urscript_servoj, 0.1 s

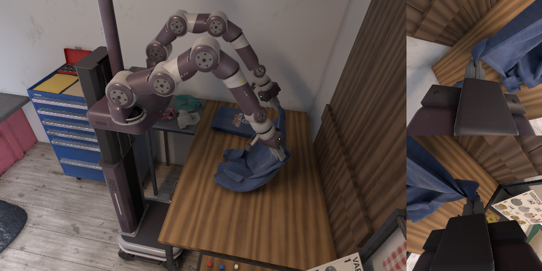R joints -4 70 -28 102 -41 2 -6, 654 -147 1168, 56 2 -83, 65 -64 42, 6. L joints 3 38 36 66 22 5 -74, 650 211 1169, 57 0 -82, -63 -64 -44, 4. Torso joints 982. Base. Camera 476 -926 1865, -13 76 -64, 98 19 3
servoj([-0.0776, 1.2185, -0.4861, 1.7881, -0.7074, 0.0288, -0.1106]) # right
rq_move(237) # right
servoj([0.0481, 0.6656, 0.6287, 1.1578, 0.3801, 0.0818, -1.2960]) # left
rq_move(243) # left
set_torso([0.982])
set_base([0.000, 0.000, 0.0000])

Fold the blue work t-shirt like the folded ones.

servoj([-0.0790, 1.2077, -0.4868, 1.7938, -0.7634, 0.0335, -0.0543]) # right
rq_move(238) # right
servoj([0.0484, 0.6654, 0.6000, 1.1817, 0.3555, 0.0846, -1.2711]) # left
rq_move(255) # left
set_torso([0.970])
set_base([0.000, 0.000, -0.0001])
